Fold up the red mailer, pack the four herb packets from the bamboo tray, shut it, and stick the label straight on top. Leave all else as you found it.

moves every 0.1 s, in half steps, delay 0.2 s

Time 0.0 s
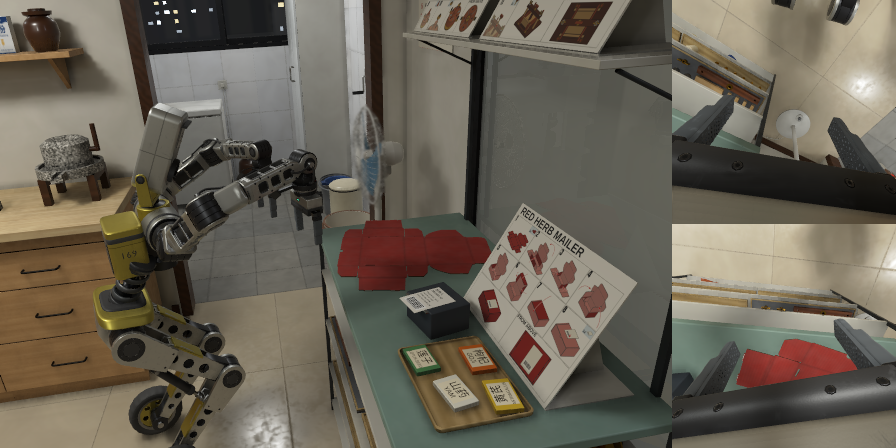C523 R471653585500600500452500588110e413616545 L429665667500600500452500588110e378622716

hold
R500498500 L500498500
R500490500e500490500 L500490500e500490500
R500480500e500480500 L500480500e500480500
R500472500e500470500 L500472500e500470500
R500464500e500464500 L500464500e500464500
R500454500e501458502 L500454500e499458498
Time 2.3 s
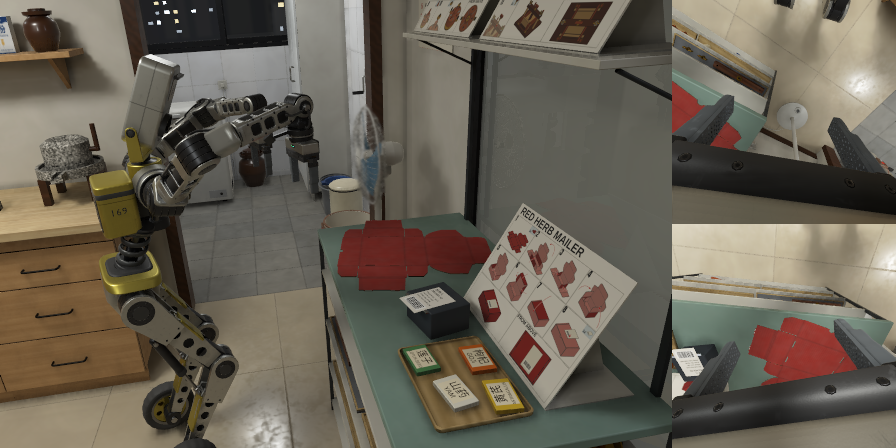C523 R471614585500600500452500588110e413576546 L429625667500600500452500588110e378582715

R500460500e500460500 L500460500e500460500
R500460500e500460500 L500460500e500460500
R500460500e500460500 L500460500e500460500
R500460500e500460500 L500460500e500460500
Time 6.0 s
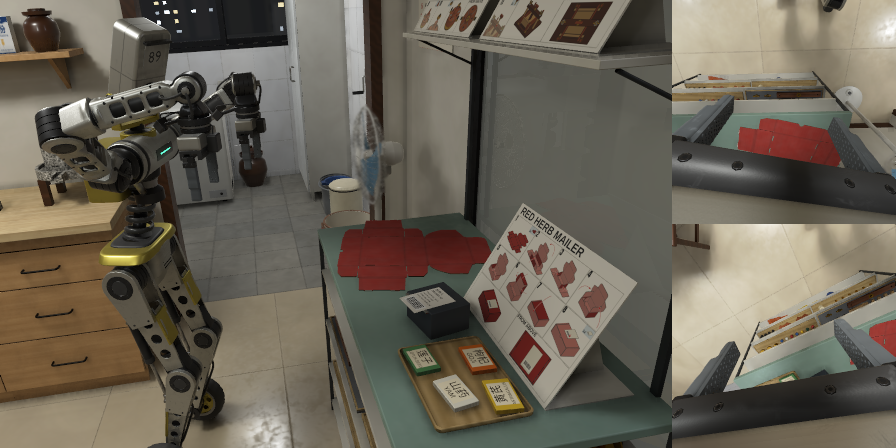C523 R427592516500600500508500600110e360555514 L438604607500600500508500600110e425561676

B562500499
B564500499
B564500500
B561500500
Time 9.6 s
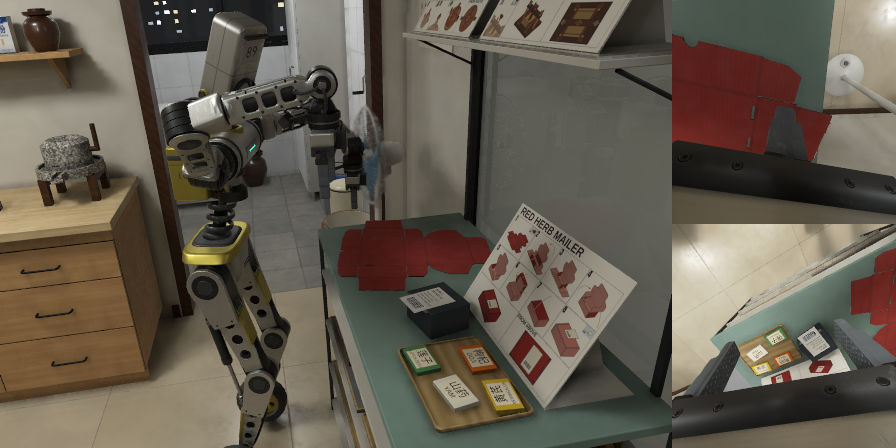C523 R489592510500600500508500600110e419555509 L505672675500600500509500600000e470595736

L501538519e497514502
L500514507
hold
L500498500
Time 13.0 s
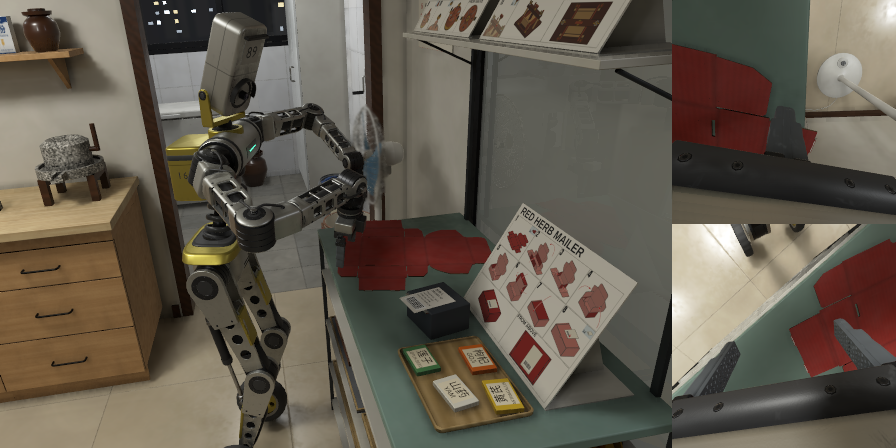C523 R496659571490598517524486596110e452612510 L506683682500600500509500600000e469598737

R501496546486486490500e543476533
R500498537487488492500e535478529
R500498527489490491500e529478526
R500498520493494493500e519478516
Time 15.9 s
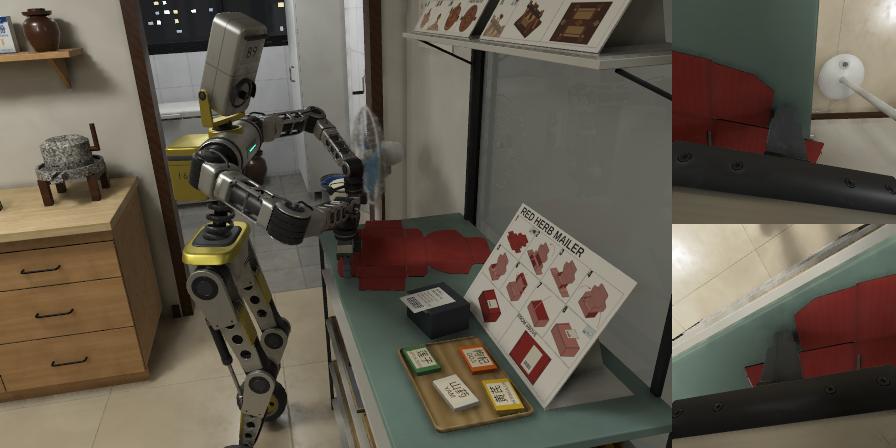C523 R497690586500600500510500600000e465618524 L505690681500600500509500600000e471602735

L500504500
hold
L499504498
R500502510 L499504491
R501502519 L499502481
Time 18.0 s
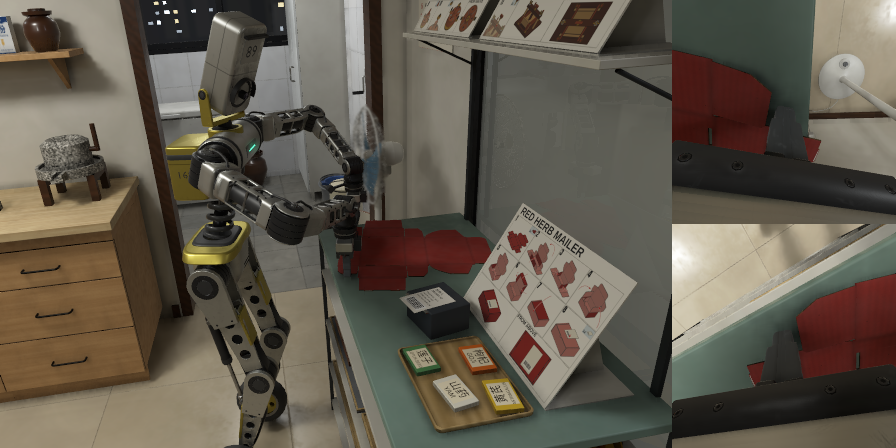C523 R496687586500600500510500600000e464617523 L505687682500600499509501600000e470600736

R501510504502500499500 L499510496
R501518509 L500520490497500500500
R502514513503500500500 L500514486
R499504516 L496502481
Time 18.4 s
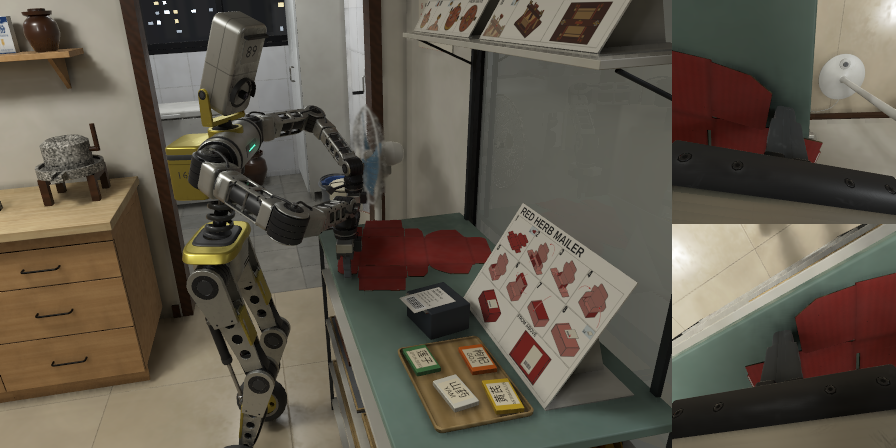C523 R497689587500600501510499600000e464618524 L505690681500600499509501600000e470601735

R487496502 L484494474
R475492486503498500500 L472492468498500501500
R469488481 L465488461496500501500
R467486482504500499500 L464486460
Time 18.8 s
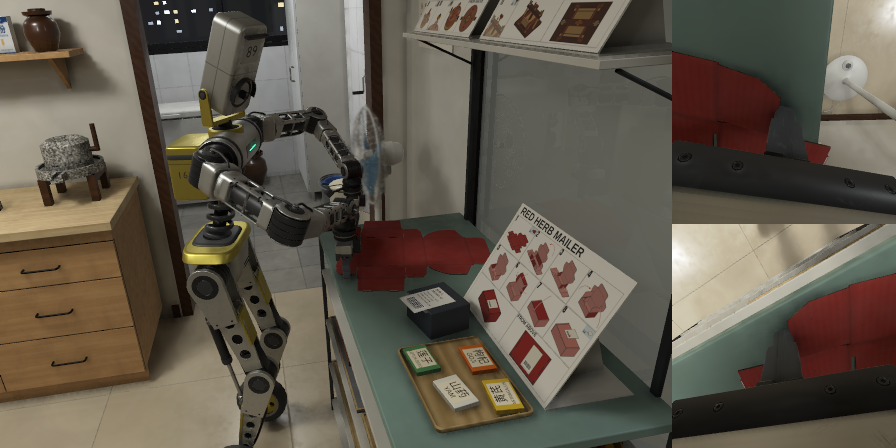C523 R495689587500600501510499600000e464618524 L503689678500600499509501600000e472602734

R468484483504500499500 L464486460496500501500
R471484487504498499500 L465486458
R481478501506498501500 L478480462493500500500
R494472519507500500500e503486498 L488472467491500501500
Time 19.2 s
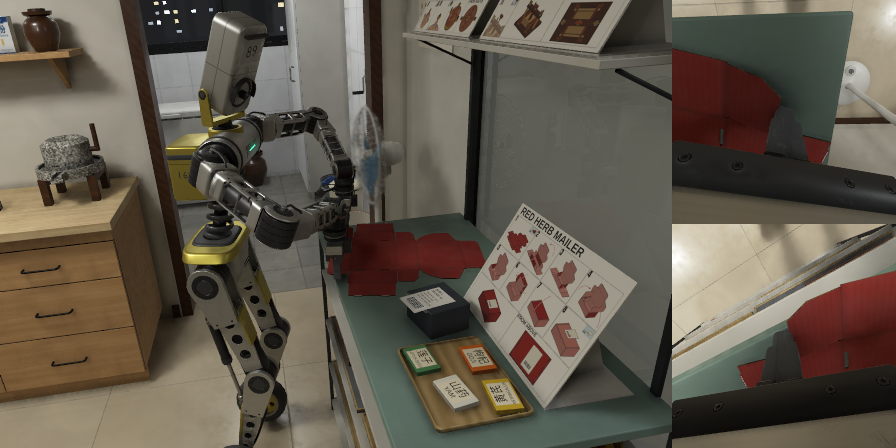C523 R488686581500600503509497600000e457616516 L495686670500600498508502600000e473602733

R501476532509500499500 L496474466491500501500e509490491
R501482539509500499500 L495482462491500501500e512492489
R503490545507500500500 L495490455e519496482
R503494545506500501500 L496494456496500501500
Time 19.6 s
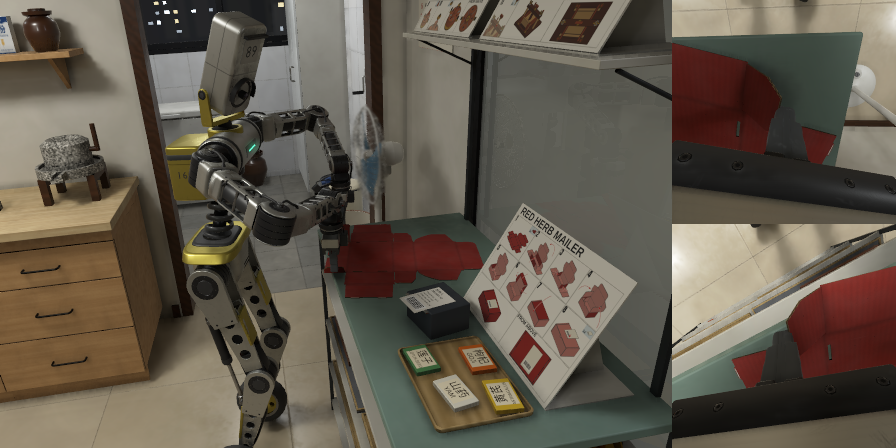C523 R487680586501600508508492599000e459614516 L493680664499600493508507599000e474599732

R503492542 L498492460494500499500
R502492540504500499500 L498492460494500499500
R504498539504500499500 L498498462496500501500
R504504536504500499500 L498504462496500501500
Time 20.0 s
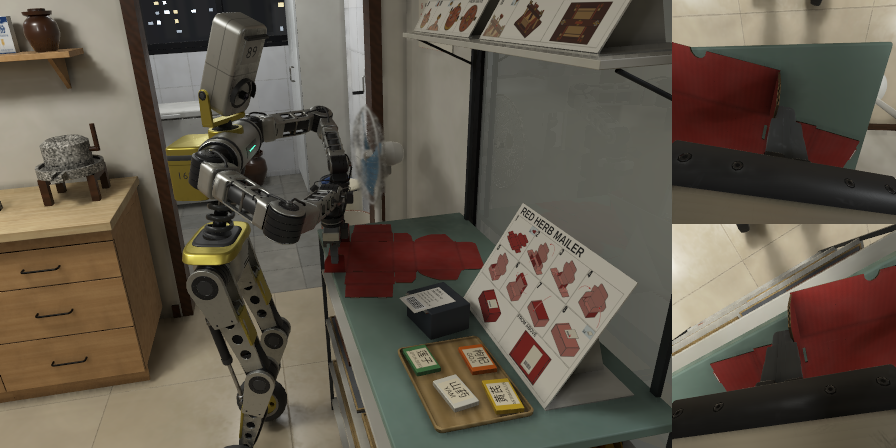C523 R488679594501599510508490599000e463615520 L493679656499599490508510599000e478600728

R503512535504500499500 L498512462
R503518535 L497516465496500501500
R502522530503500500500 L498520470
R501524526 L500524476
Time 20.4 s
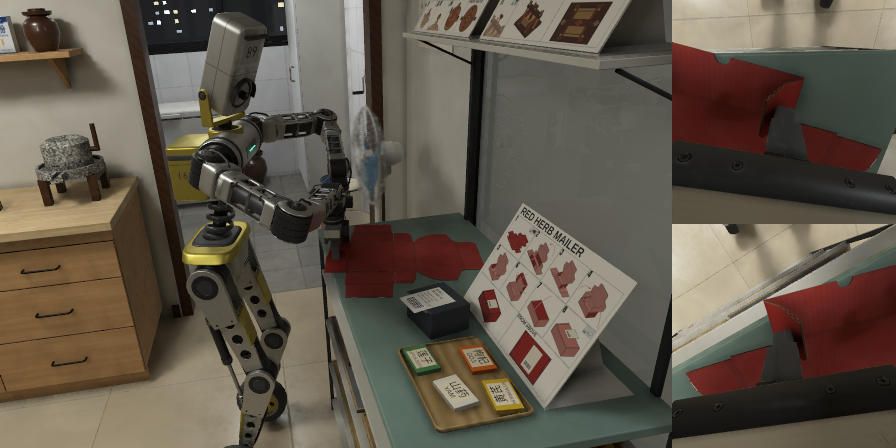C523 R489681603501599513509487599000e467618527 L492681647499599487508513599000e482602721

R501526519 L499526481
R500526514 L500526486e508510484
R500524510 L499524491e507508485
R500516503 L499516496
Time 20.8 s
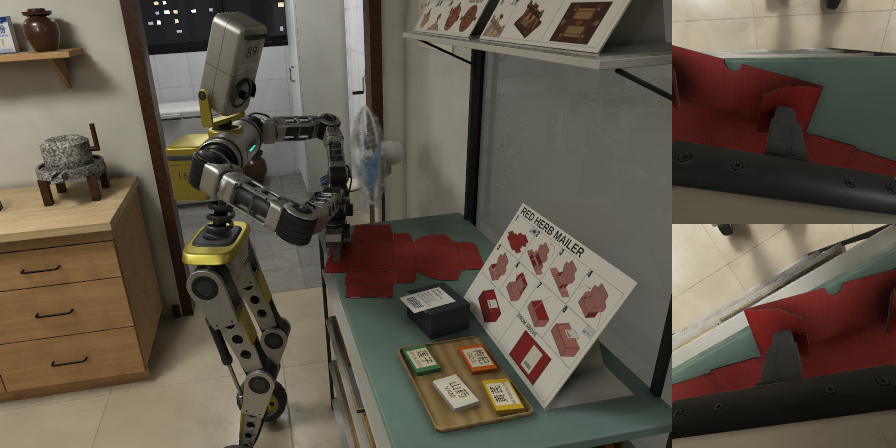C523 R489686607501599514508486599000e469621531 L492686642498599486508514599000e485606716

R500490493 L499492506
R499466481e499472481 L501466519
R498456467e492464469 L503456535502500499500
R496462454496500501500e482474461 L503460549504500499500
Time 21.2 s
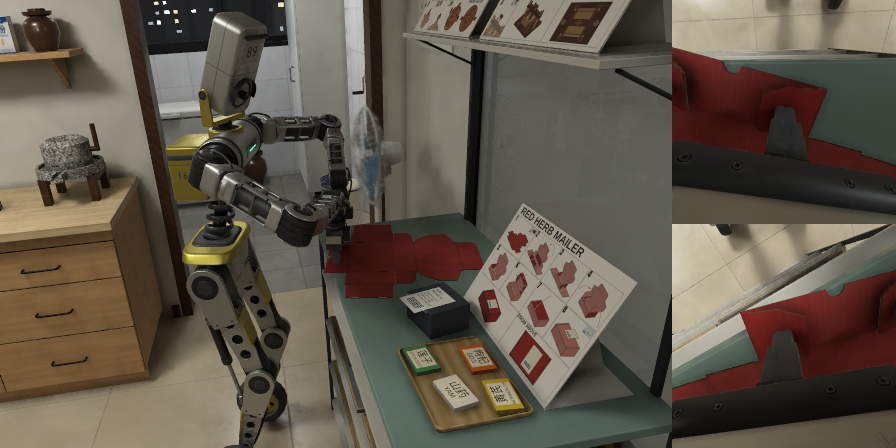C523 R489686607501599514508486599000e468622531 L492686642498599486508514599000e485606716

R496476439493500500500e474478457 L504476561504500499500
R495490435 L504492564506500501500
R497498458496500501500 L503500542
R500500486
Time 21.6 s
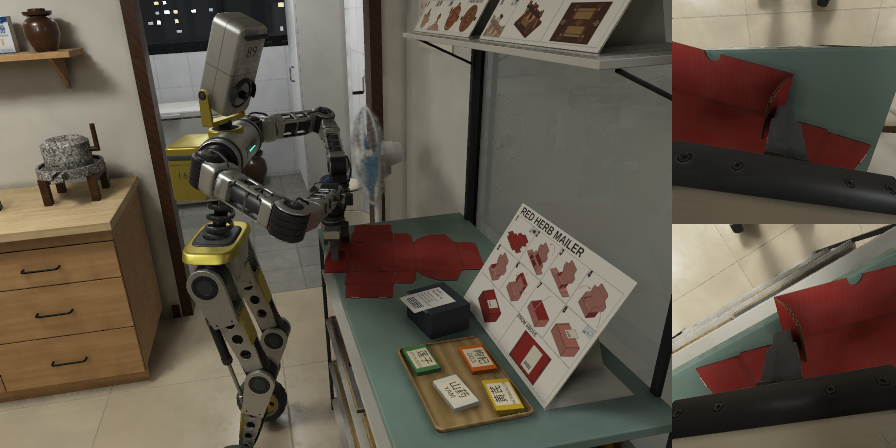C523 R488679596501599511508489599000e465615523 L493679654499599489508511599000e480600725

L501500502
hold
hold
R508492460 L515492538503500498500
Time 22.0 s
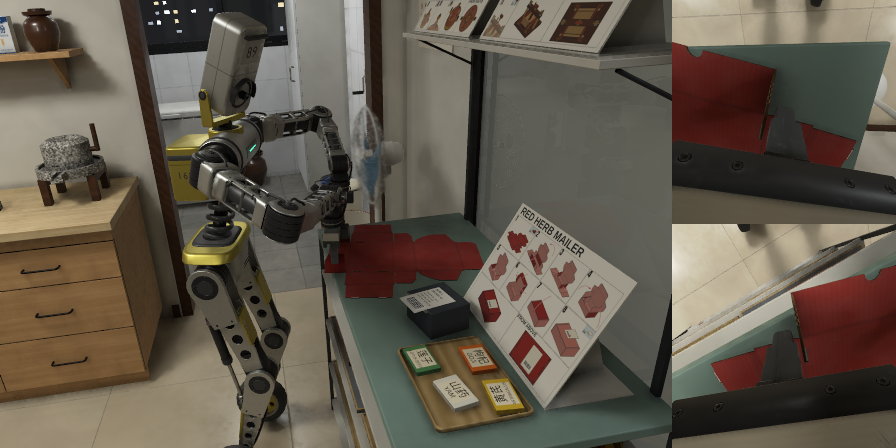C523 R488679592501600510508490599000e462614520 L493679657499599490508510599000e477600729

R516484420496500501500 L530482577504500499500
R526482405 L541480589506500501500
R536486410493500500500 L551486582507500500500e469484529
R551494417 L564494575e484488516
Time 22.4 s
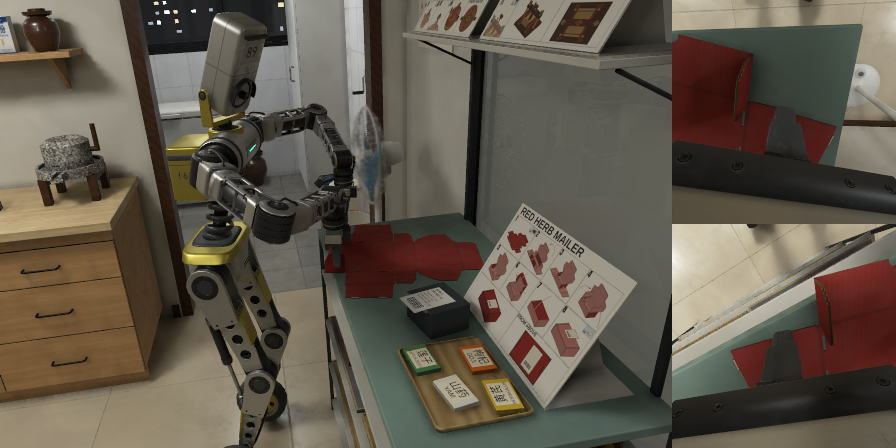C523 R490677581501600508508492599000e457612515 L497676668499600492508508599000e472598734

R561500424494500502500 L572502566504500499500e497494500
R565514429493502500500 L575516560507500500500
R562528439494502499500 L573528551
R546546457494500499500 L552544534506500498500
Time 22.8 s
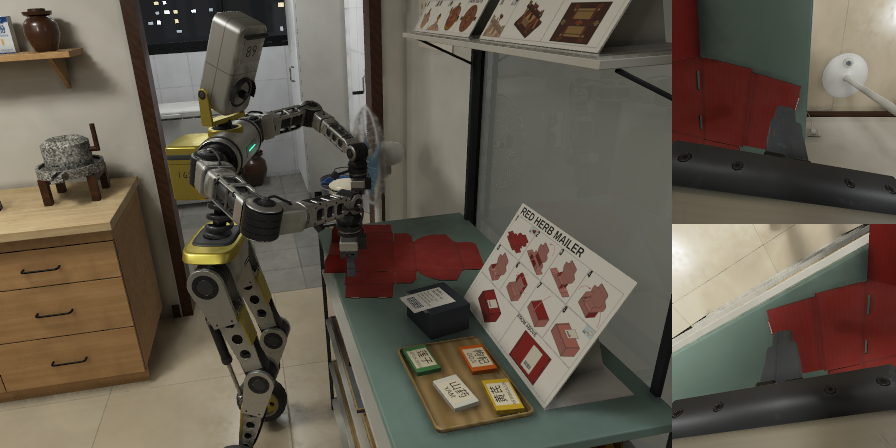C523 R503676561500600503509497600000e452609510 L514677685499600497508503600000e469596737

R525554477 L528554519
R510536490497500500500 L511536509
R502512496 L504512502502500499500
hold
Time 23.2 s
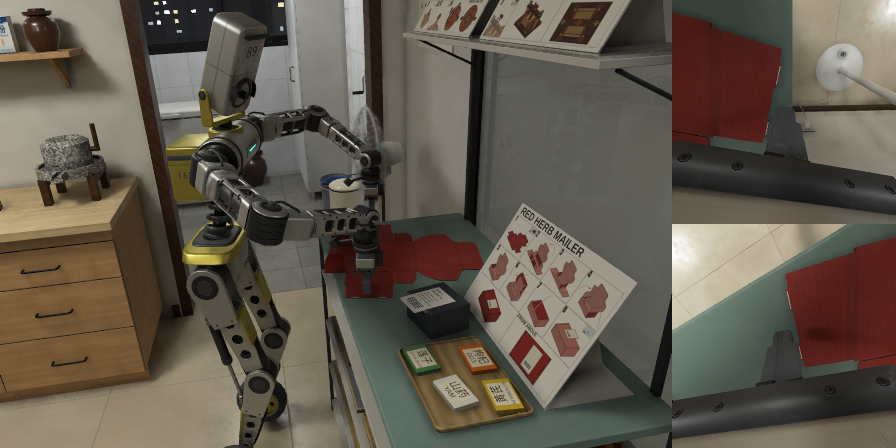C523 R510686555499600501509499600000e454612512 L521686690500600499508501600000e472600734

hold
R502516506 L499516496
R503530508 L500530493
R502528506 L501528494
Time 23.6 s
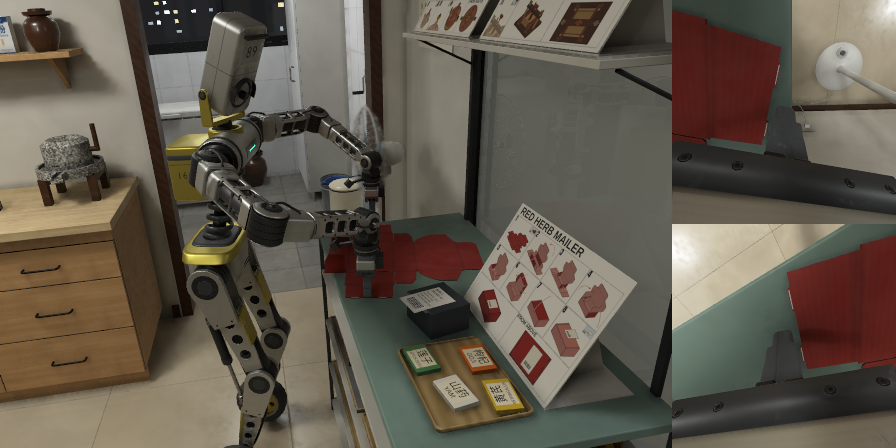C523 R510686555500600500509500600000e454612512 L522686690500600500508500600000e472600734

R501518504e506500505 L499516496
R501508509 L499506491
R500502514 L499504488
R501500512 L499500488
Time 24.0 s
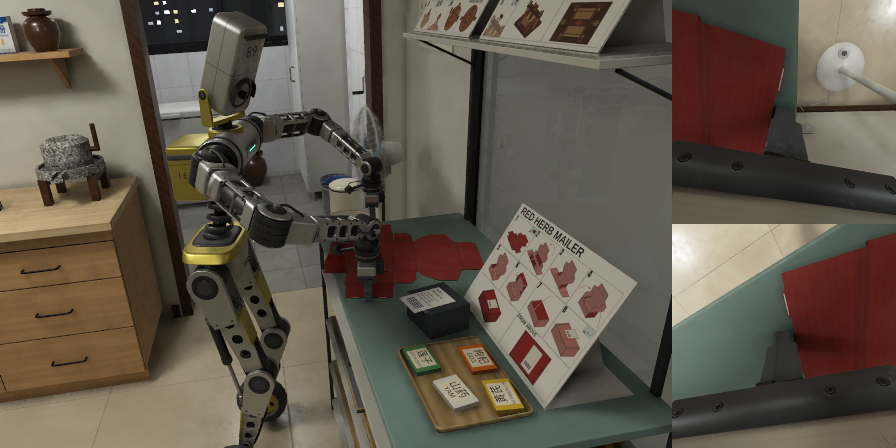C523 R510691556500600500509500600000e456613514 L522691689500600500508500600000e474603732

R501496504 L500496490
R500488503509500499500 L499488491491502501500
R499480506519500499500 L500480493481500501500
R500474510526500499500 L499474491474500501500
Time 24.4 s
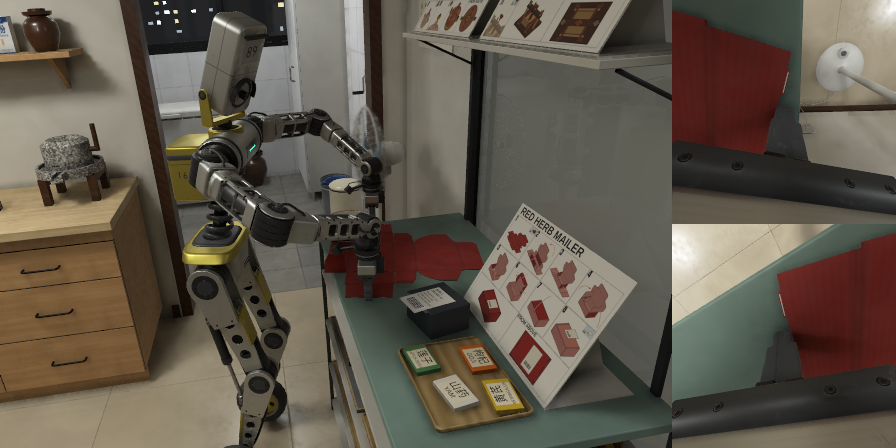C523 R510690557500600502509498600000e456613514 L521690688500600499509501600000e474603732

R501468512530500498500 L499470488470500502500
R502466516532498497500 L500466483468500503500
R502466520529498496500 L499466478470500502500
R503468528520500498500 L499468474478502501500e493490507
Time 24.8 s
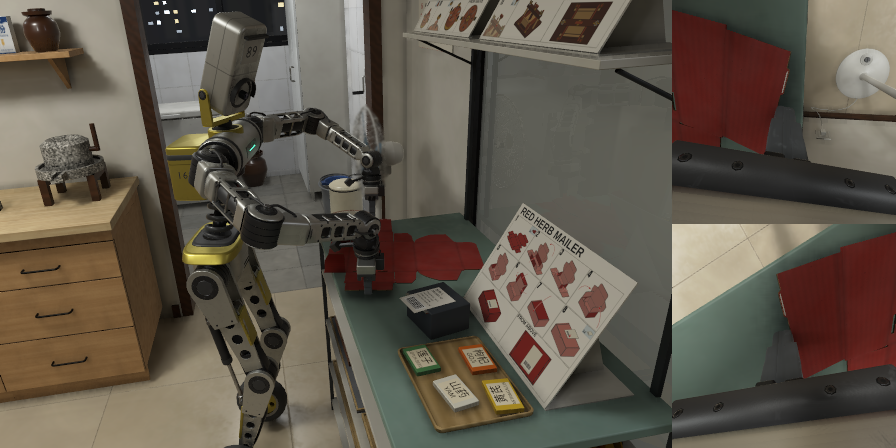C523 R510684558502598522509478597000e450612509 L521684687498598479508521597000e468603737

R501476526 L499476474493502500500e502490499
R499500506488500501500 L500500493512500499500e510492493
R498526484472498503500e522498514 L500526514526500499500
R499532478471498504500 L502530520529500499500
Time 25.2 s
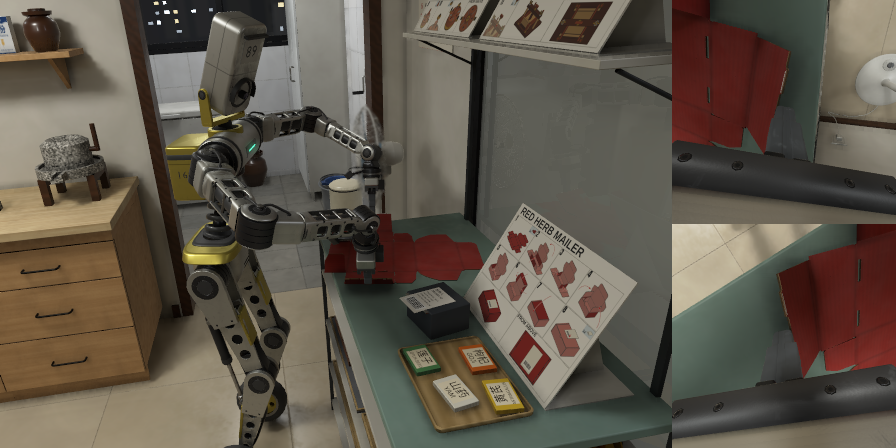C523 R511679561503596528509471595000e449612508 L521679684498596472508528596000e467601738

R500522483477500502500 L503522518525500497500
R497520482477500502500 L500522517523500498500
R498516484478500501500 L500518517520500498500
R500510490 L501510509512500499500
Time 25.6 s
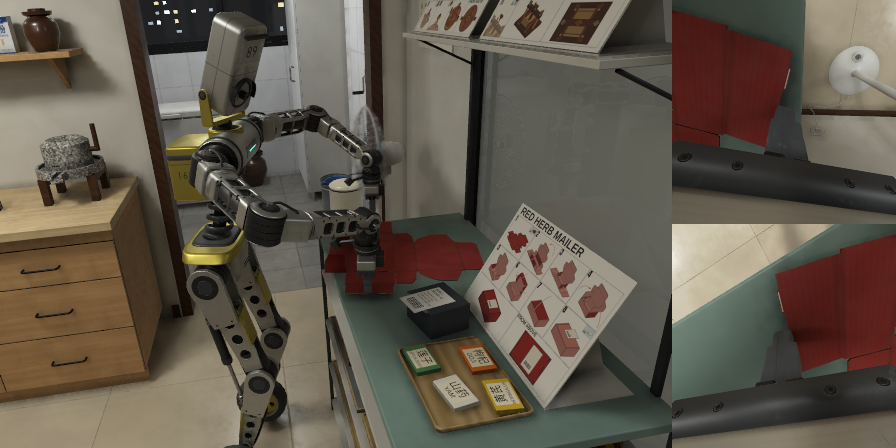C523 R510685557500600506509494599000e454612512 L522685688499600494508506599000e472600734

R500504497496500501500 L500502503
hold
hold
hold
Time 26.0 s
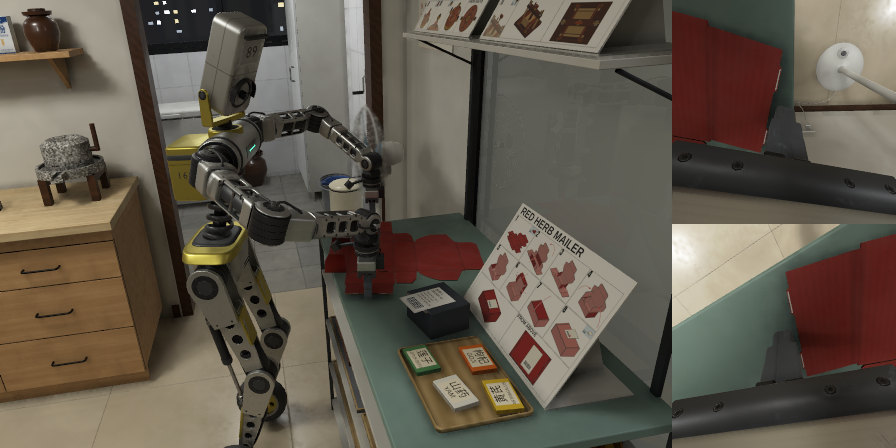C523 R510687555500600500509500600000e455612513 L522687690500600499508501600000e473600733

hold
R500512500 L502512499
R501524504 L504522495502502499500
R501520512 L502520489
R502504516 L501504484500500500500
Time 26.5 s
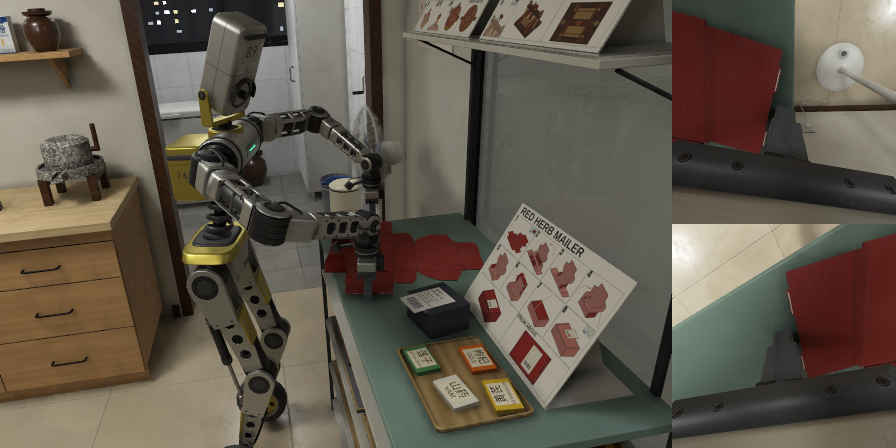C523 R510689555500600500509500600000e455612513 L522688690500600500508500600000e473600733

R500478517 L498478484
R501454519 L499454481
R503436528 L497436472
R504430536 L498430462
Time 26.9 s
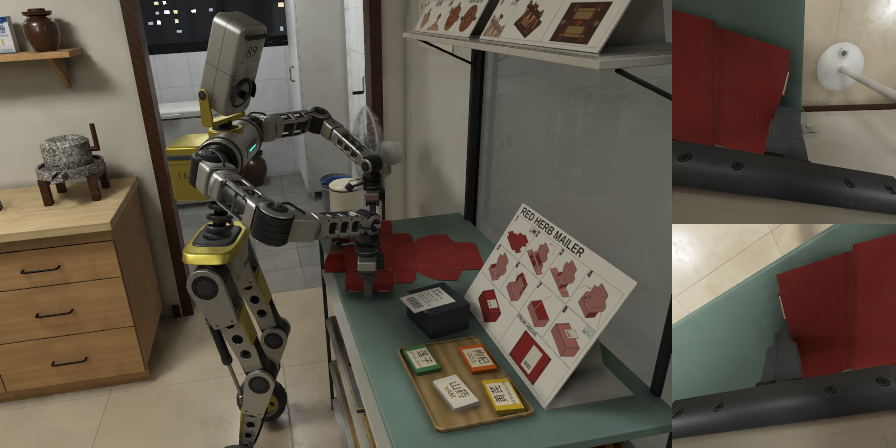C523 R510685559500600499509501600000e457612514 L522685686500600501509499600000e475600731

R505430548 L497432451
R504434556e526474519 L495434442
R505444563e530476525 L495444437
R505454565e536478533 L495454435
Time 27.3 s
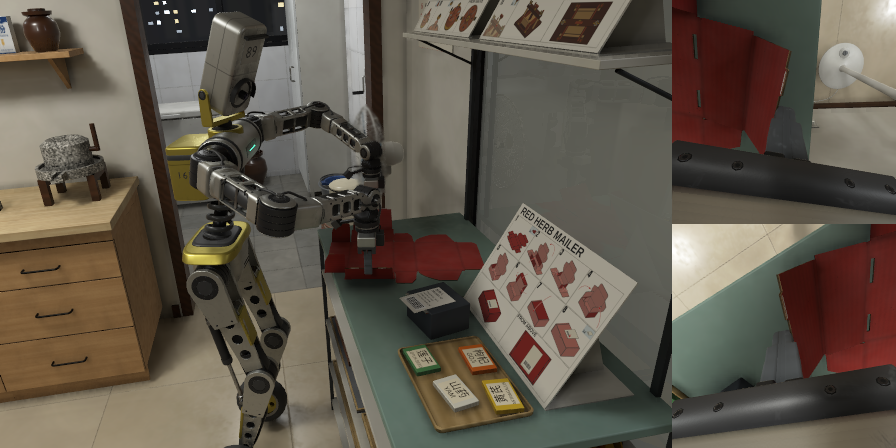C523 R511671568500600500509500600000e461607517 L521671677500600500509500600000e476594730

R505464565e532490534 L496464436
R504476551e528492532 L497474448
R500500500 L500500500
R496526446 L502528555e478506531
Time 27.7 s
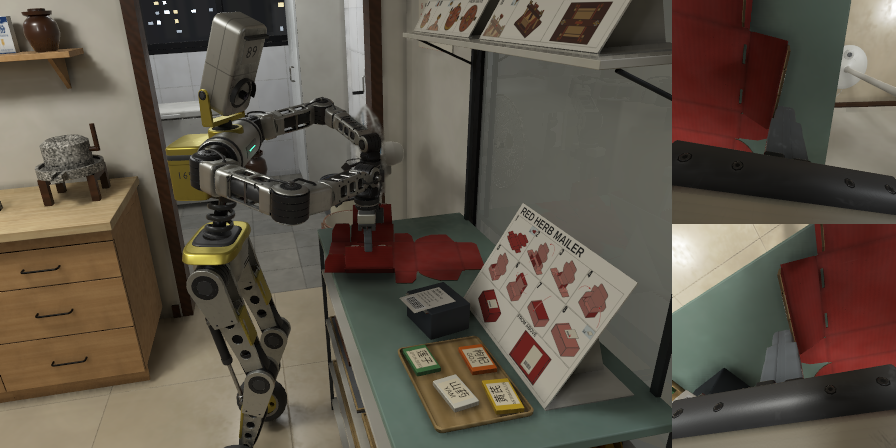C523 R512663580500600500509500600000e467604522 L520663665500600500509500600000e480591724

R494548416 L506548584
R500556414 L513552584
R536530437 L546530558
R578498464 L582500525
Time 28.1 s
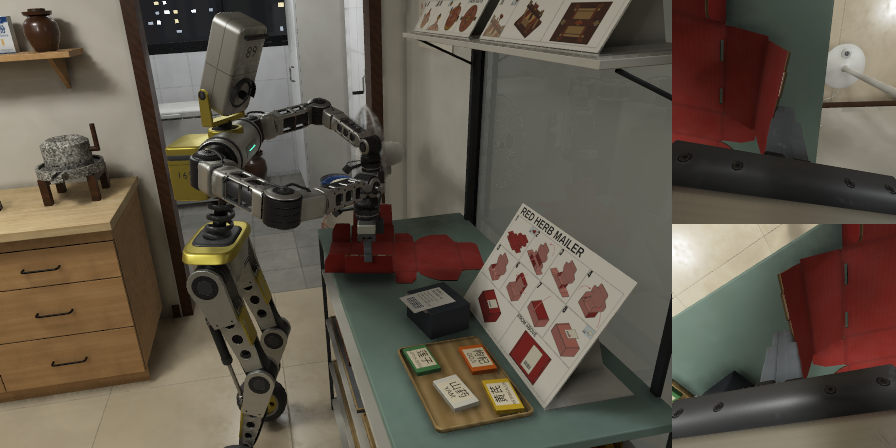C523 R511671566500600500509500600000e460607516 L521671679500600500509500600000e476594730

R597488487 L598490496
R595496506 L593498478
R578518533 L571518454
R554540552 L543542440e538524426
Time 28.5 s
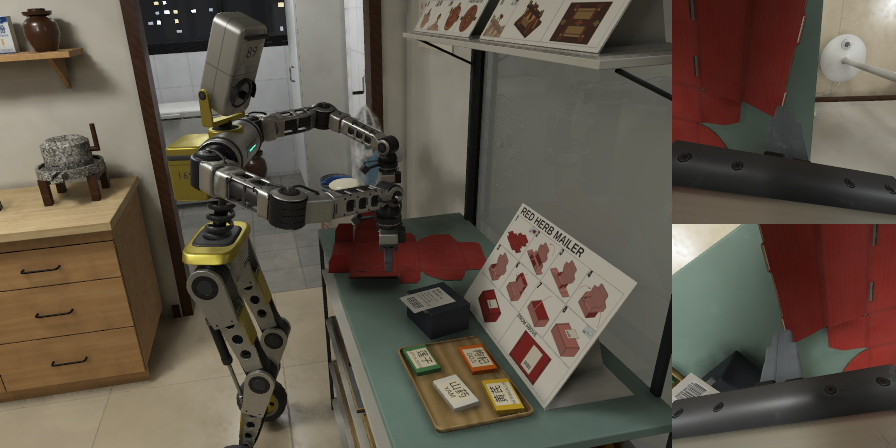C523 R530671562499600501509500600000e468607525 L541671680500600500509500600000e483597720

R526558550 L517558448e523528446
R506560535 L500558466e511528470
R497538520e505512514 L496538483e502518486
L498514494
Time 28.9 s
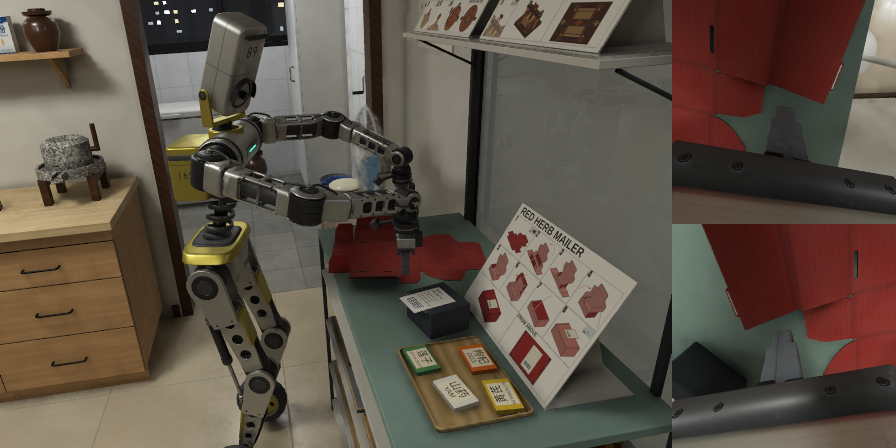C523 R537680570499600500509500600000e475611536 L546680670499600500509500600000e489601709

hold
hold
R513524501 L509522496
R522544504 L517542493
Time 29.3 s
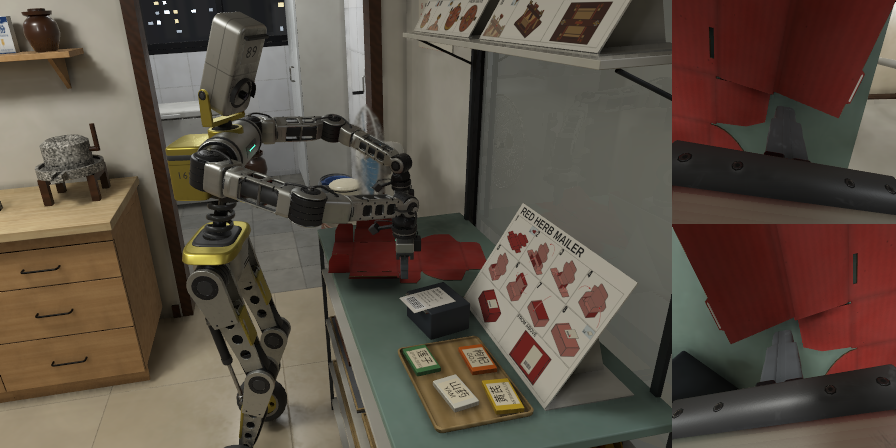C523 R537683572500600500509500600000e475613537 L545683669500600500509500600000e489604707

R515542504 L511542495
R505524504 L505524497
R501510512 L500508490
R501502519 L499502481
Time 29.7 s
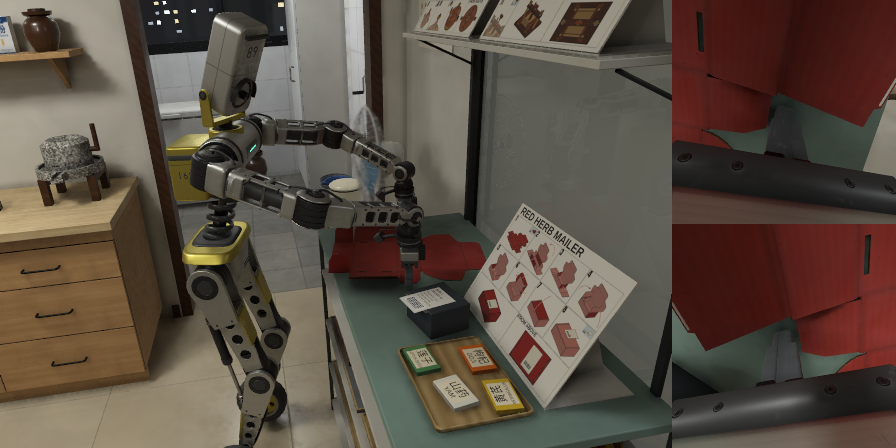C523 R540691572499600500509500600000e477616542 L548691668500600500509500600000e490608703

R502498516 L500498486
R500492507502500499500 L498494494
R500486507504500499500 L498486494497500500500
R500480507 L500480493496500501500
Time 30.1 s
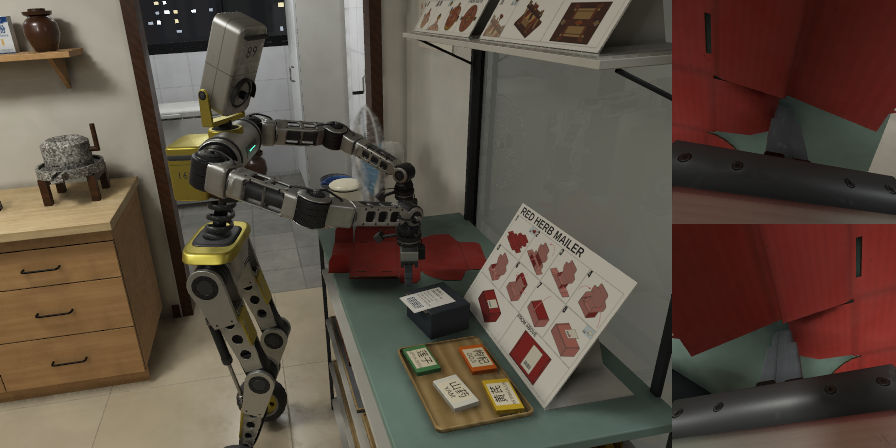C523 R540690574500600500509500600000e477617544 L548690666500600501509499600000e490609701

R501478509504500499500 L500478490494500502500
R503474510504500499500 L499476488493500500500
R502472513507500500500 L498472484
R500476514 L500476486496500501500
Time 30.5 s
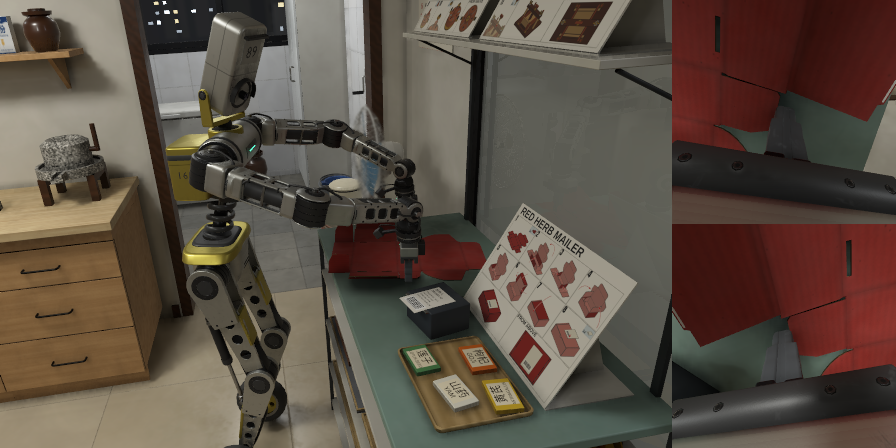C523 R540687575500600502509498600000e477616543 L548687665500600498508502600000e490608702

R500498503502500499500 L499498496
R499520488497500500500 L500520510502500499500
R499524481496500501500 L501524519504500499500e502500496
R499514478496500501500 L501514522506500501500e498500501
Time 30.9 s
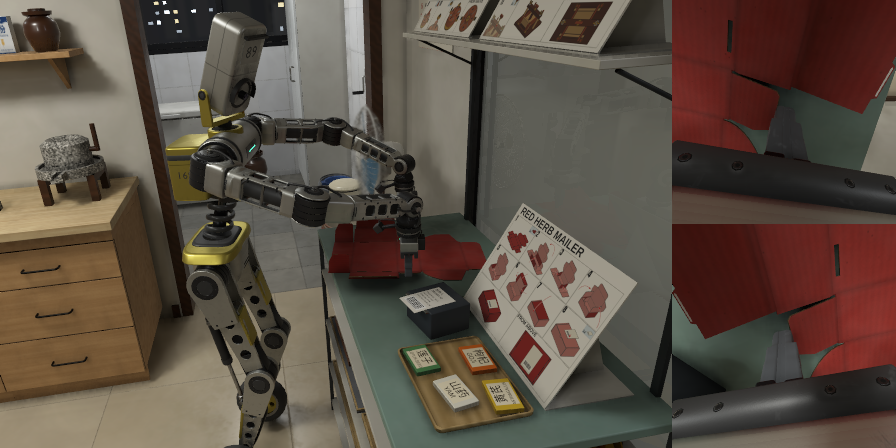C523 R540685575500600503509497600000e477615542 L547685665500600497508503600000e490607703

R498504484 L503504515e498504501
Le498502501
hold
hold
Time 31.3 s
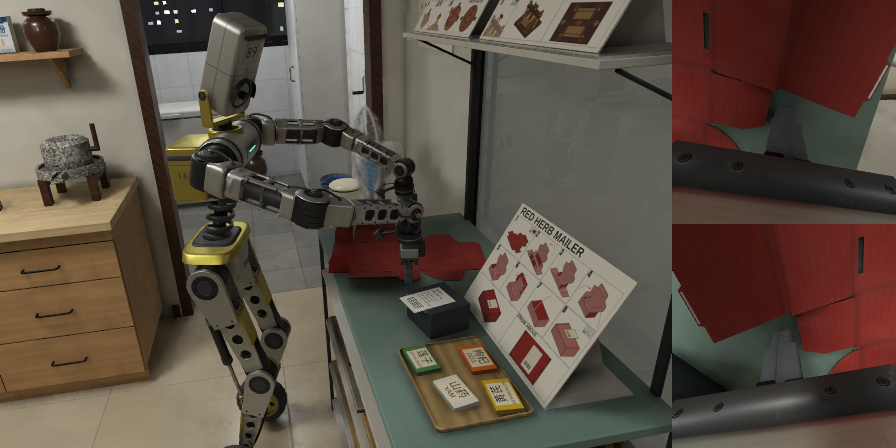C523 R540687572500600501509499600000e476616541 L548687668500600500508500600000e490607703

R502510503 L499510496
R500520507502500499500 L499520491497500500500
R499516513 L497516485
R499500516 L496498481
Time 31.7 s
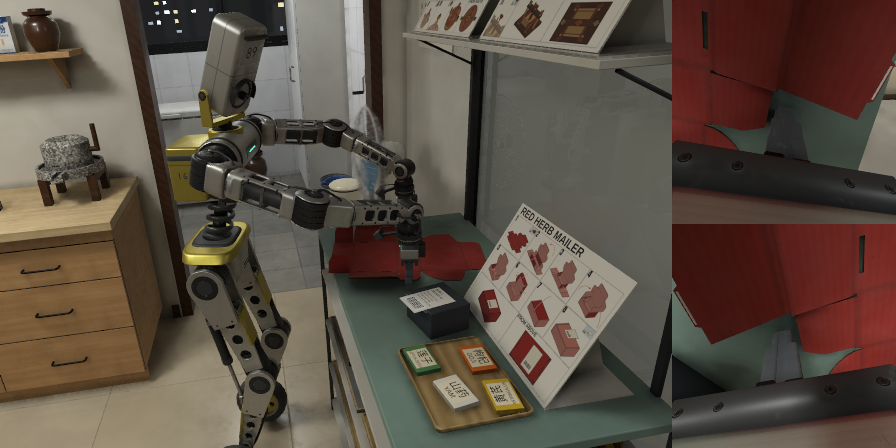C523 R540689572500600501509499600000e476616542 L548689667500600500508500600000e490607703

R487480507504500499500e496484481 L483478470497500500500
R475464496507500500500 L473462458493500500500
R479460505507498500500 L477458457491500501500
R494466519508498501500 L488466467493500500500
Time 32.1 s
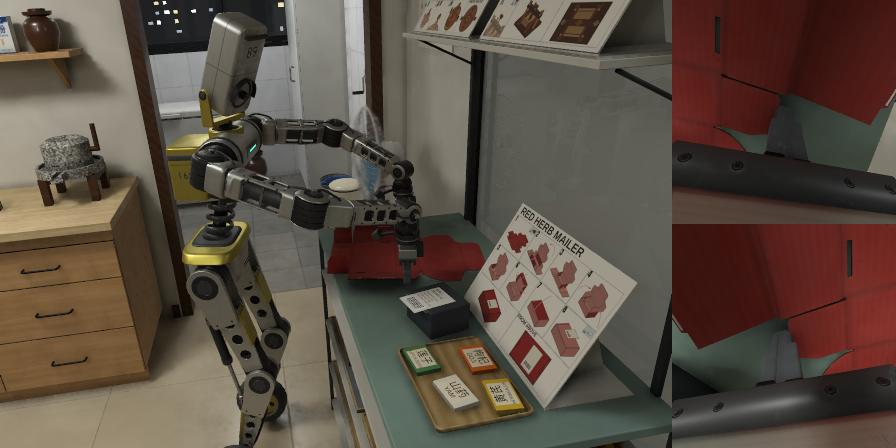C523 R537686573501600503509497600000e475615538 L545686662500600497508503600000e490606704

R501476529508500501500 L495478469493500500500
R503484535507500500500 L497488465492500503500
R503492542507500500500 L496494456494502502500
R503498545 L496498456496502501500
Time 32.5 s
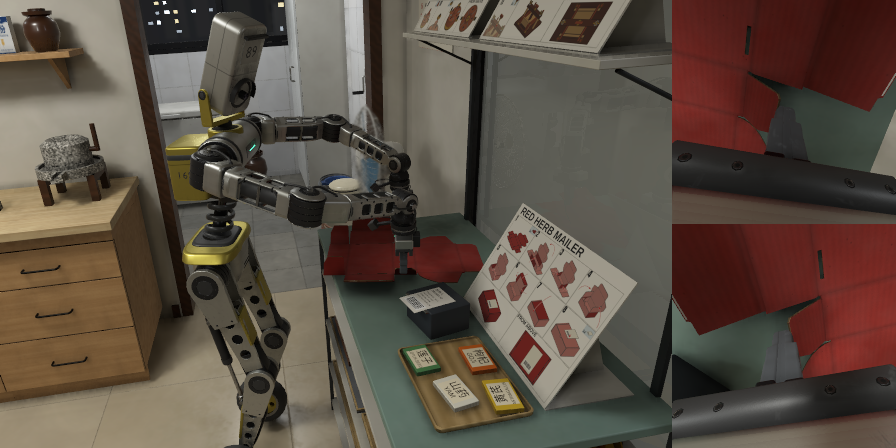C523 R536680576501600507509493599000e475613537 L543680657500600493508507599000e490603704

R503494542504500499500 L497494458496500501500
R502492540 L496494461496498501500e506494478
R504498539504500499500 L496500461497500500500
R504504536 L499504464497500500500
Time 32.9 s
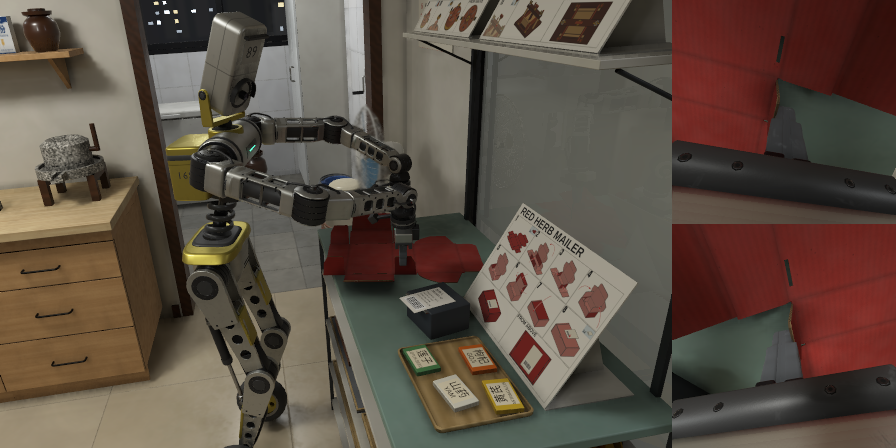C523 R537679586501599511508489599000e477613540 L542679647499599490508510599000e491604700

R504512536504500499500 L499510464496500501500
R503516535 L497516465496500501500
R502522530503500500500 L497522468
R500524524 L499524474497500500500
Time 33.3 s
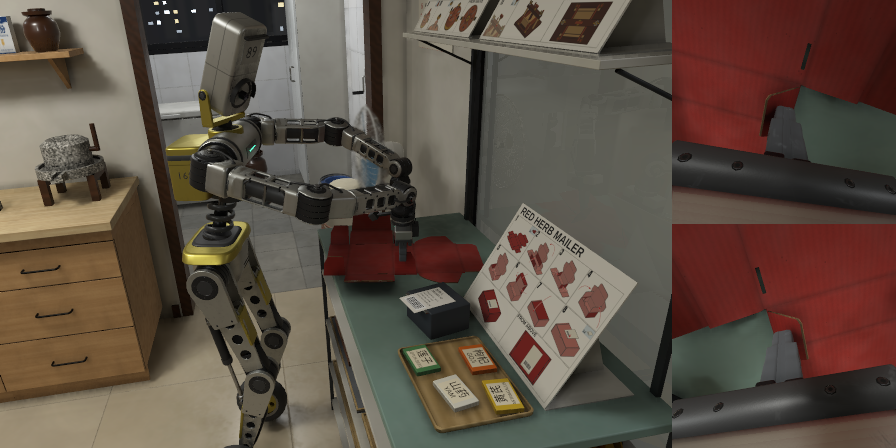C523 R538681595501599513508487599000e479615547 L542681639498599487508513599000e493605694

R501526519 L499526481
R500528514 L498526487
R500524510 L499524491
R501516504 L500518497
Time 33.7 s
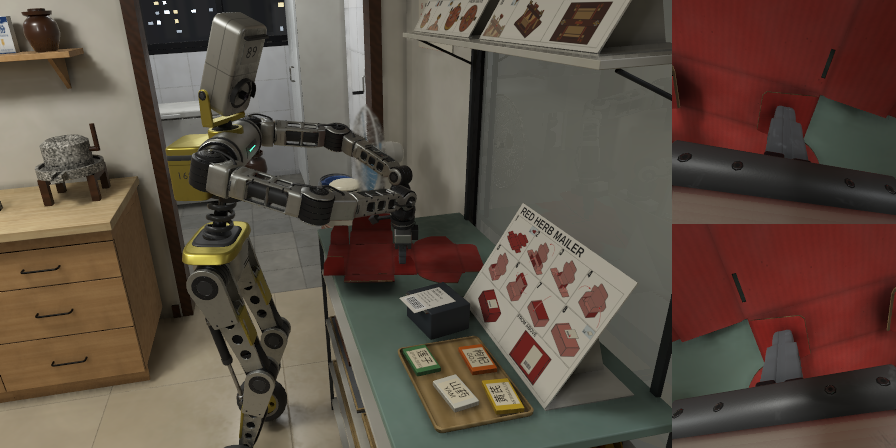C523 R538686599501599514508486599000e479618552 L541686634499599486508514599000e493609690

R500490493e501488492 L500492507
R499466481 L501466519
R497456465 L504454534502500499500
R496462454497500500500 L504460546504500499500
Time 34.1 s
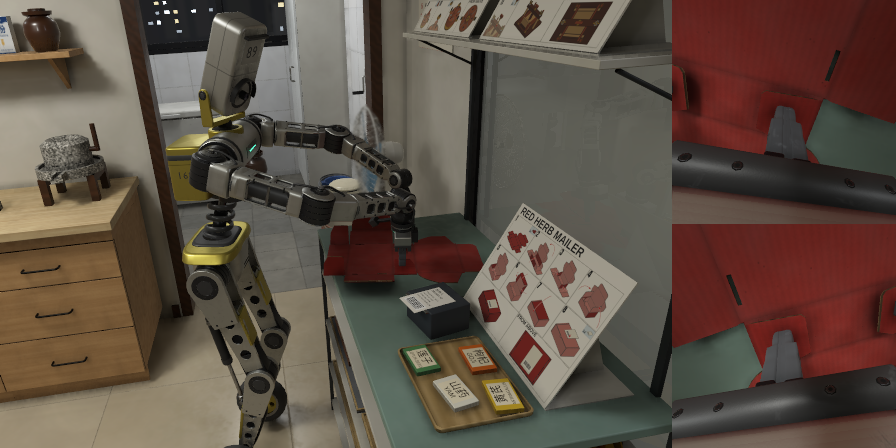C523 R538686598501599514508486599000e479618552 L541686635499599486508514599000e493610689

R497476438493500500500 L504476561506500501500e495474538
R495490435494500502500 L505492565506500501500
R496498456 L504500544
L500500514
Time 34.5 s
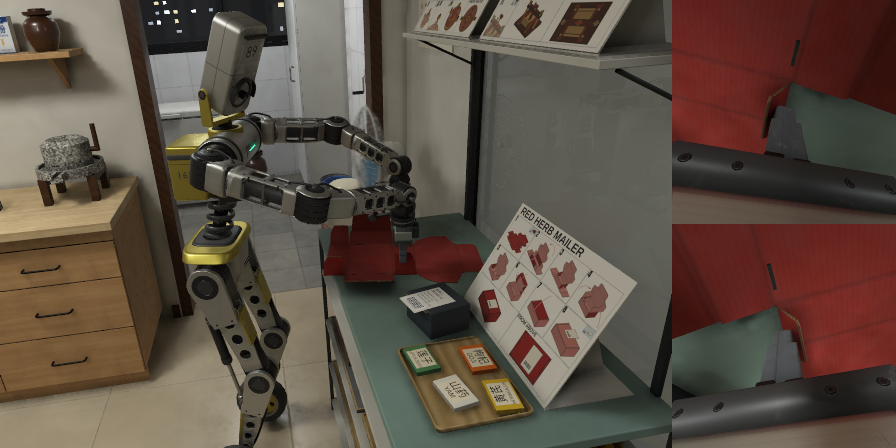C523 R537679585501599511508489599000e477613541 L542679647499599489508511599000e492603699

hold
hold
hold
hold
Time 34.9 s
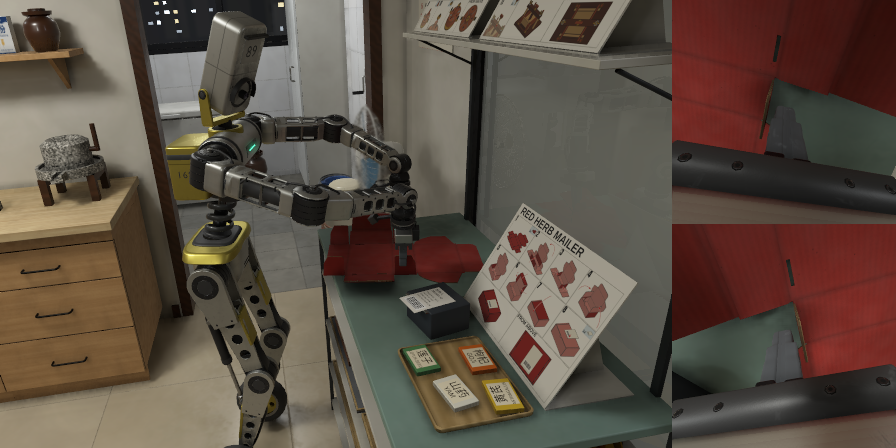C523 R537679584500599511508489599000e476613540 L542679649499599490508510599000e491603701

R477472502497500490500 L500492500502500503500
R451444503495502479510 L501482502505500507500
R430442506494502475500 L502476499506500508500
R418458512494502475510e464476440 L502478496506500508510
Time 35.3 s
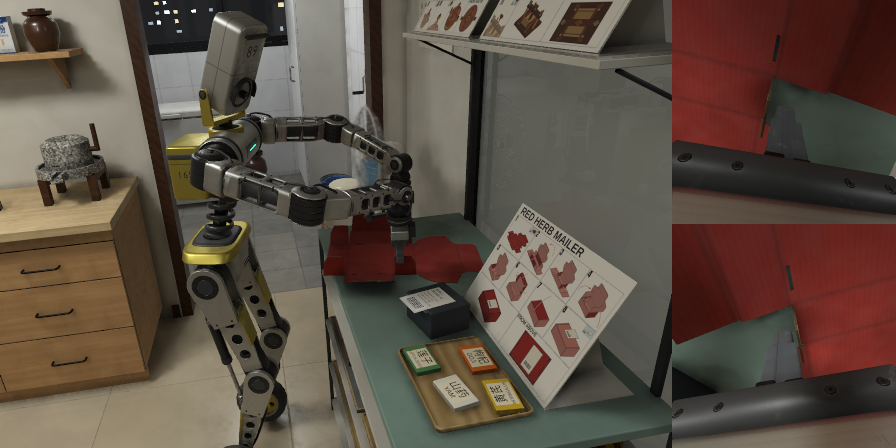C523 R534675584506599509508490599000e475612537 L542678650497600491508509599000e491603700

R410474518493502473500e468482452 L504480495506502508500
R405486521494502475511e473490463 L503482493506502508513
R405498521493502476500e482504478 L503486488506500508500
R406508520493502476505 L506492484505500507507
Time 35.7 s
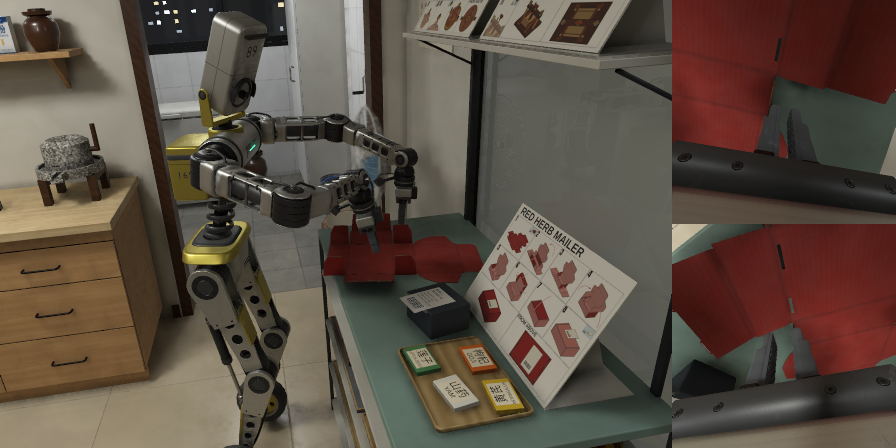C523 R513666588528596504508494600030e466607522 L543673648490599496508505600020e493601694

R406522520493500476500 L504500482505500507500
R410532518493500476500 L504506485505500507508
R426538516495502476500 L503508488505500507500
R445540512496502481500e507546527 L503510488503500505500
